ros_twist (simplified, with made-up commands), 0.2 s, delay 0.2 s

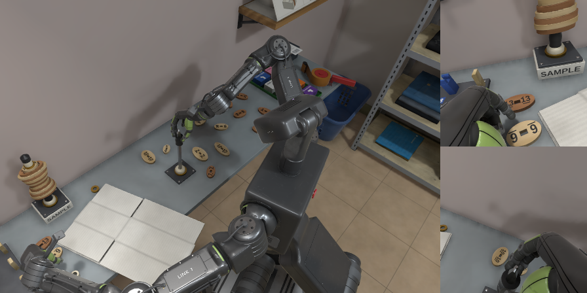R 442 -61 218, 9 37 -93, 97 -26 -1, 22, tips 16 28 124, 24 65 125, 7 66 125, -10 43 56, -22 42 51. L 600 470 46, 3 -37 -93, -100 -6 -1, 33, tips 15 -13 124, 15 -80 126, 7 -43 74, -10 -40 66, -21 -39 59. Base. Camera -45 650 1123, 27 -61 -74, -88 -47 6

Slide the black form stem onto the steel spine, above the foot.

right_twist: {linear: {x: -0.001, y: -0.001, z: -0.203}, angular: {x: 0.00, y: 0.00, z: 0.00}}
right_gripper: {position: 0.008}
right_thumb: {thumb_x: 0.000, thumb_y: 0.000, thumb_z: 0.000}
right_index: {index_x: 0.000, index_y: 0.000, index_z: 0.000}
right_middle: {middle_x: 0.000, middle_y: 0.000, middle_z: 0.000}
right_ring: {ring_x: 0.000, ring_y: 0.000, ring_z: 0.000}
right_little: {little_x: 0.000, little_y: 0.000, little_z: 0.000}
left_twist: {linear: {x: 0.000, y: 0.000, z: 0.000}, angular: {x: 0.00, y: 0.00, z: 0.00}}
left_gripper: {position: 0.033}
left_thumb: {thumb_x: 0.000, thumb_y: 0.000, thumb_z: 0.000}
left_index: {index_x: 0.000, index_y: 0.000, index_z: 0.000}
left_middle: {middle_x: 0.000, middle_y: 0.000, middle_z: 0.000}
left_ring: {ring_x: 0.000, ring_y: 0.000, ring_z: 0.000}
left_little: {little_x: 0.000, little_y: 0.000, little_z: 0.000}
cmd_vel: {linear: {x: 0.000, y: 0.000}, angular: {z: 0.00}}
